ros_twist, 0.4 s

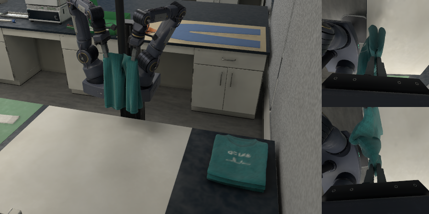R 293 39 438, 5 20 -98, 100 0 5, 7. L 293 194 437, 5 -21 -98, 100 1 5, 6. Base. Camera 1796 743 1128, -82 -22 -53, -26 97 0

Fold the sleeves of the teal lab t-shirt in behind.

right_twist: {linear: {x: 0.008, y: -0.019, z: -0.001}, angular: {x: -0.03, y: -0.04, z: -0.01}}
right_gripper: {position: 0.004}
left_twist: {linear: {x: 0.010, y: -0.008, z: 0.000}, angular: {x: 0.02, y: -0.03, z: 0.02}}
left_gripper: {position: 0.004}
cmd_vel: {linear: {x: 0.000, y: 0.000}, angular: {z: 0.000}}
